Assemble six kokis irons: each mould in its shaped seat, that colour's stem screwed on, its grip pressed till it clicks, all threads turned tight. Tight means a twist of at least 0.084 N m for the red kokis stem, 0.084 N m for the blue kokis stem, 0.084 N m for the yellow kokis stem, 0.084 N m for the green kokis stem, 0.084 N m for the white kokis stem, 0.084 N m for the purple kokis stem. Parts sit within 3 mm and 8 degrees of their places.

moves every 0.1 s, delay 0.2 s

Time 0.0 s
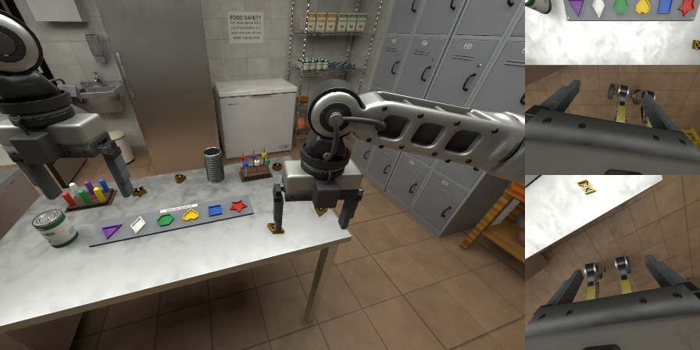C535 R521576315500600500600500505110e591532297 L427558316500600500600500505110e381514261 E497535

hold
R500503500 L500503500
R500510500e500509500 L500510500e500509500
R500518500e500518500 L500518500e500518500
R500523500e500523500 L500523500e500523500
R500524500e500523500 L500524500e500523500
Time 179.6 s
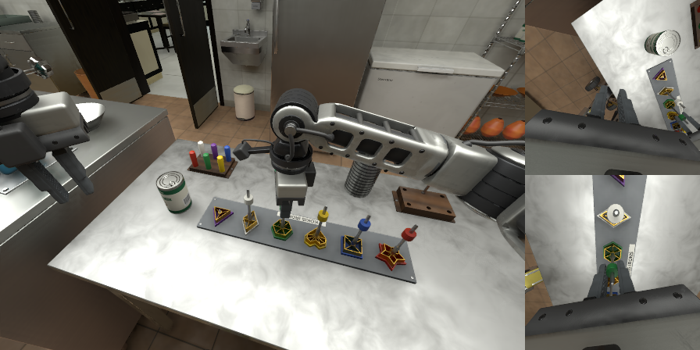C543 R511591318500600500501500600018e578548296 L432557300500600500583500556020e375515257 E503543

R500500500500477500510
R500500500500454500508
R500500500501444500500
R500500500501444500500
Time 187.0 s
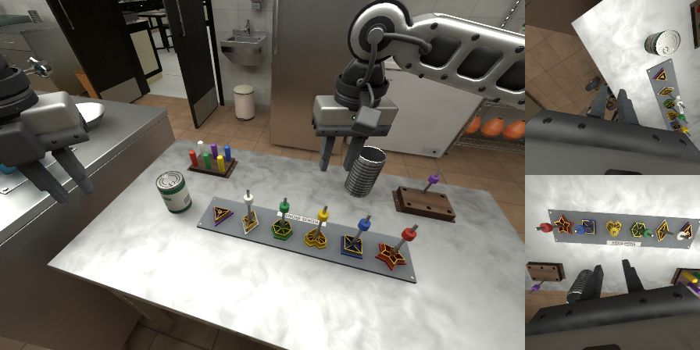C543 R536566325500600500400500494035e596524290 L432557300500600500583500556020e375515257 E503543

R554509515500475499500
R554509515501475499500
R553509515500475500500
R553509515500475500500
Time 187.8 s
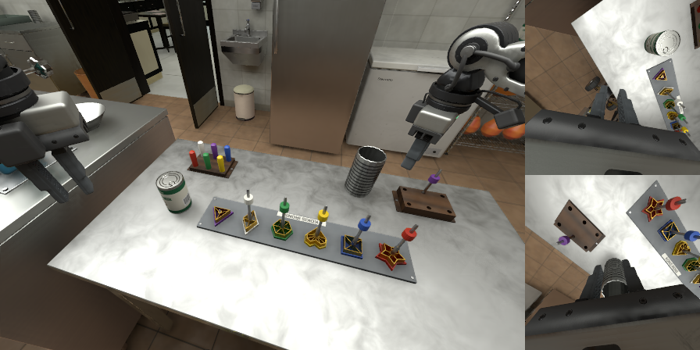C543 R583574339500600500430500428035e613530275 L432557300500600500583500556020e375515257 E503543

R546509513501475499500
R537509510501475499500
R523511507500478500500
R511512504500483500500
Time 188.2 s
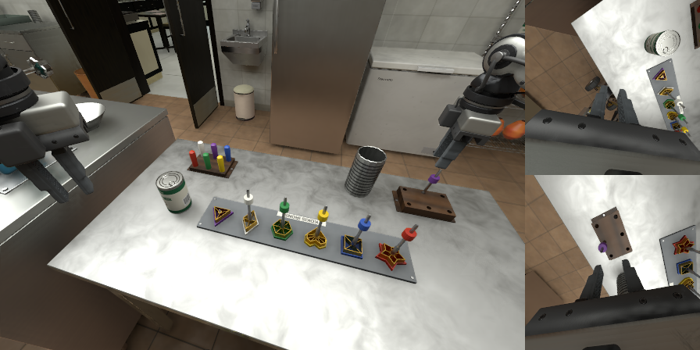C543 R604578344500600500460500408035e614531273 L432557300500600500583500556020e375515257 E503543

R504508502
R501503500500497499500
hold
hold
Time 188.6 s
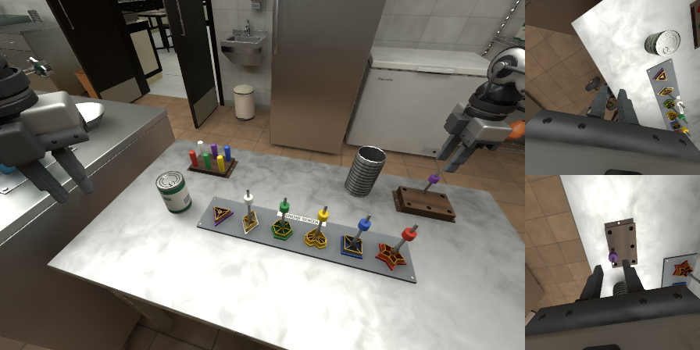C543 R609582346500600500479500402035e613532274 L432557300500600500583500556020e375515257 E503543

R499508500
R499516500
R500521499
R501521499
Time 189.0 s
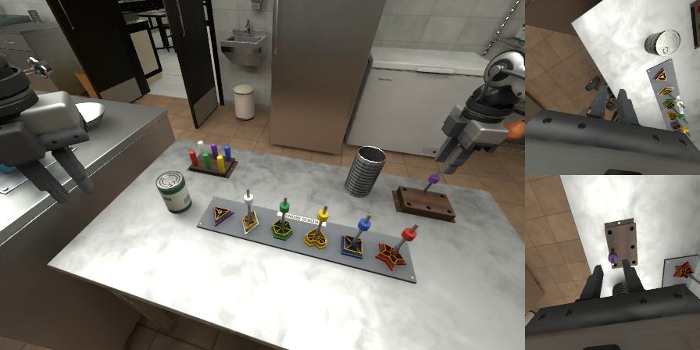C543 R608584346500600500480500402035e613533274 L432557300500600500583500556020e375515257 E503543

R500519500
R500516500
R500511500
R500507500
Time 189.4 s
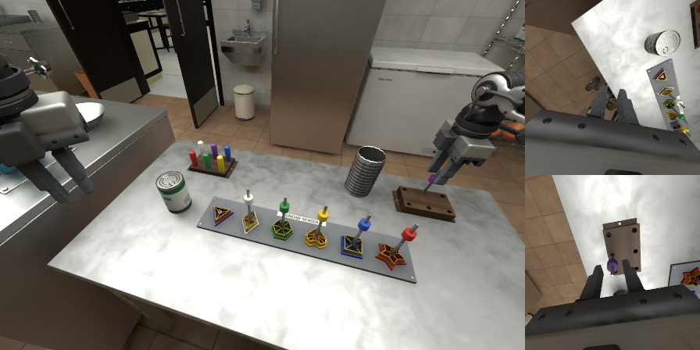C543 R608592346500600500480500402035e613536274 L432557300500600500583500556020e375515257 E503543

hold
R500501500
R500500500500500500465
hold
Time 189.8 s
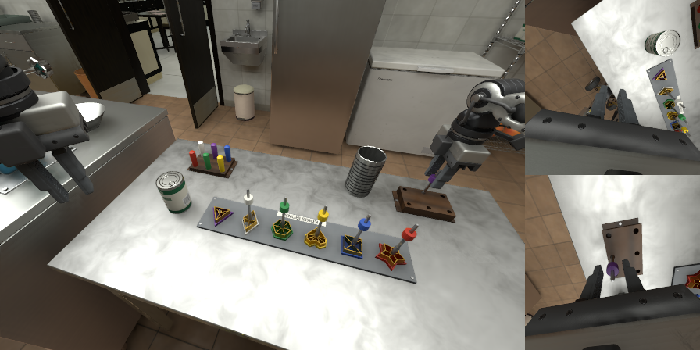C543 R608595346500600500480500402035e613537274 L432557300500600500583500556020e375515257 E503543

hold
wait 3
R500490500
R500479500e501488500
R500465500
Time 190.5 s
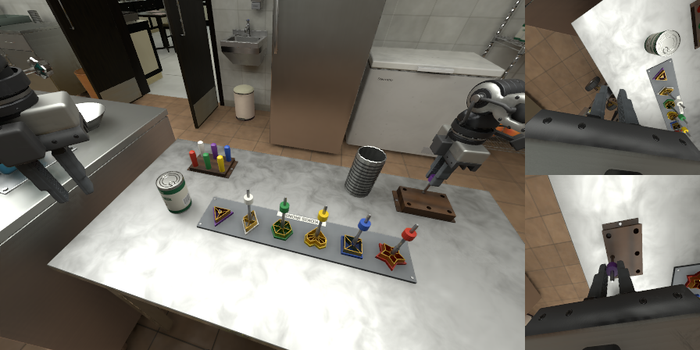C543 R608595346500600500480500402018e613537274 L432557300500600500583500556020e375515257 E503543

R500456500500499500500
R500449500500494501500
R499447500500488501500
R492448499500482500500
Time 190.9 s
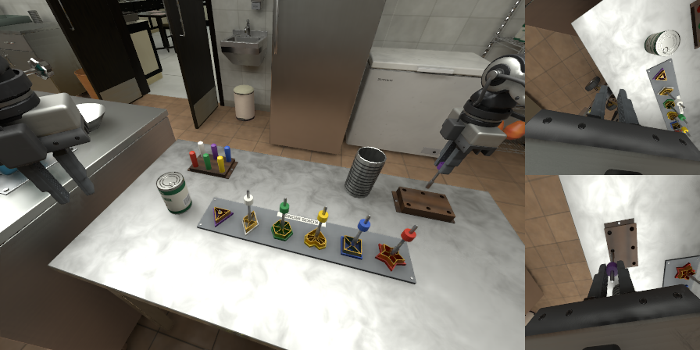C543 R608582346500600500480500402018e614532274 L432558300500600500583500556020e375515257 E503543

R483453498500478499500
R468466496500476500500
R455480494500476500500
R448494494500476500500
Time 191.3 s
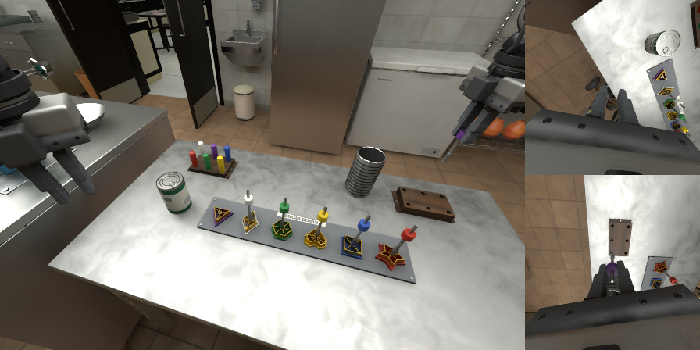C543 R605560345500600500505500400018e612523276 L432558300500600500583500556020e375515257 E503543

R446502494500476500500
R446507493499476500500
R446508493499476500500
R446509493500476501500
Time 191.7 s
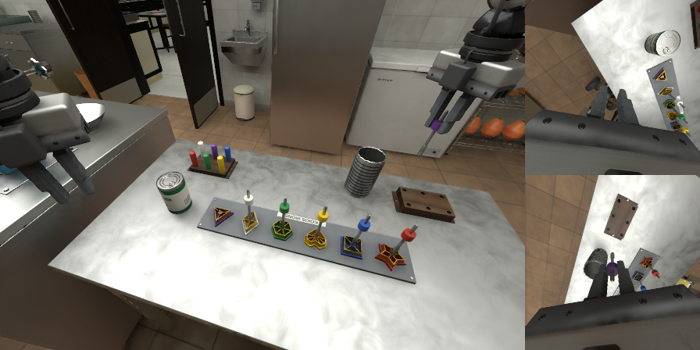C543 R584556343500600501540500408018e609522278 L432558300500600500583500556020e375515257 E503543

R447509494500477501500e484500514
R447508494500477500500
R446508494500476500500
R447508493500476500500
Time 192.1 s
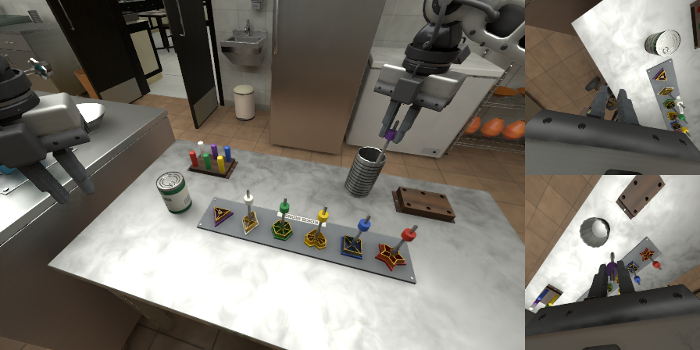C543 R561559340500600500569500428018e603523284 L432557300500600500583500556020e375515257 E503543

R447508493500476501500
R446508494500476501500
R447509494500476500500
R447509494500476500500
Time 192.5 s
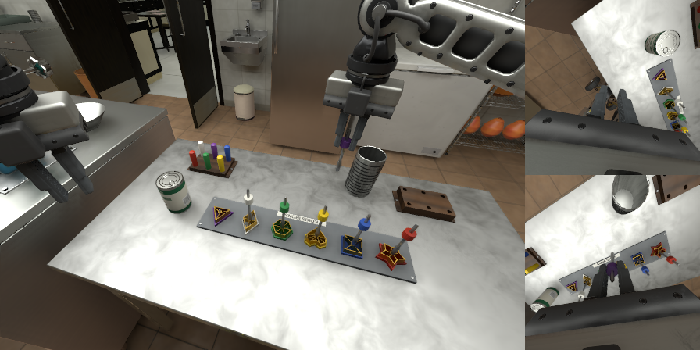C543 R538562337500600500590500457018e592523292 L432557300500600500583500556020e375515257 E503543

R447508493500476500500
R447508493500477500500
R447509493500477500500
R447509494500476501500
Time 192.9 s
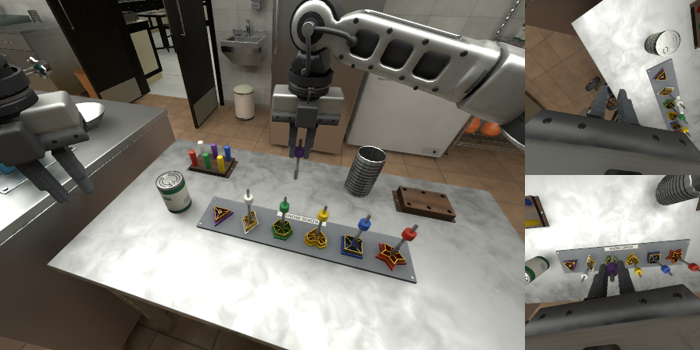C543 R515566334500600500600500492018e576524299 L432557300500600500583500556020e375515257 E503543

R447509494500476501500
R447510493500476500500
R450512493501476500500
R460517495501476501500
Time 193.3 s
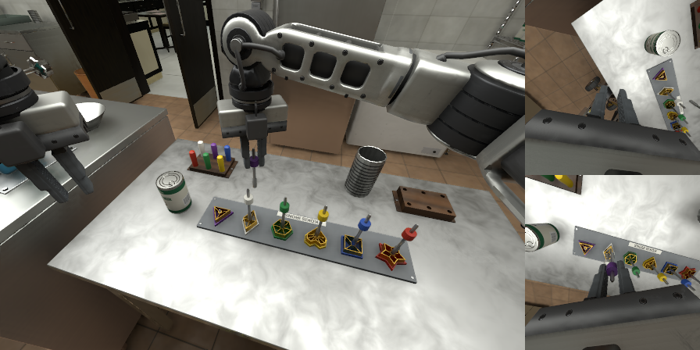C543 R492570331500600500596500527018e557526302 L432557300500600500583500556020e375515257 E503543

R472521497500477501500
R484520499500480500500
R493516499500485500500
R498508500500492500500
